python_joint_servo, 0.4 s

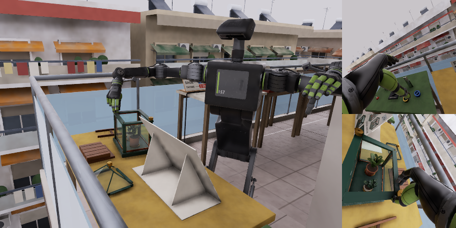R joints 102 115 -101 87 115 -67 -57, 270 -610 211, 0 0 -100, 92 40 0, 41, tips 16 17 125, 23 73 125, 6 73 125, -10 40 66, -22 39 59. L joints 77 83 -57 110 84 -35 21, 532 331 443, 54 -31 -78, -78 16 -60, 96, tips 15 12 123, 21 -106 124, 4 -106 125, -13 -107 122, -28 -104 102. Torso joints 459. Base. Camera 1352 276 609, -86 -42 -29, -45 89 3
right.servo_j([1.781, 2.003, -1.763, 1.524, 2.010, -1.173, -0.994])
right.gripper.move(0.041)
right.move_thumb(0.016, 0.017, 0.125)
right.move_index(0.023, 0.073, 0.125)
right.move_middle(0.006, 0.073, 0.125)
right.move_ring(-0.010, 0.040, 0.066)
right.move_little(-0.022, 0.039, 0.059)
left.servo_j([1.338, 1.450, -0.998, 1.926, 1.459, -0.608, 0.365])
left.gripper.move(0.096)
left.move_thumb(0.015, 0.012, 0.123)
left.move_index(0.021, -0.106, 0.124)
left.move_middle(0.004, -0.106, 0.125)
left.move_ring(-0.013, -0.107, 0.122)
left.move_little(-0.028, -0.104, 0.102)
torso.move(0.459)
base.move(0.000, 0.000, 0.000)

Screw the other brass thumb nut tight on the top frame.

right.servo_j([1.796, 2.003, -1.775, 1.524, 2.003, -1.174, -0.991])
right.gripper.move(0.038)
right.move_thumb(0.015, 0.019, 0.124)
right.move_index(0.023, 0.074, 0.125)
right.move_little(-0.021, 0.039, 0.059)
left.servo_j([1.334, 1.449, -1.001, 1.925, 1.455, -0.603, 0.366])
torso.move(0.460)
